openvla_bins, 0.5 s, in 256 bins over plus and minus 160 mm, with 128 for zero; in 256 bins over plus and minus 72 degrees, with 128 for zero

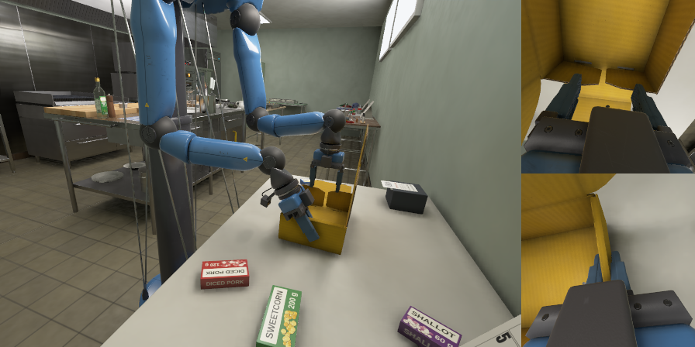R 139 160 671, 50 86 5, -39 28 -88, 13. L 225 43 887, -5 95 32, -91 -17 38, 78. Base. Camera 400, 5 -95 -32

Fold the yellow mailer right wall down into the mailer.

128 141 132 128 128 128 29 128 128 128 128 128 128 213 128 128 128
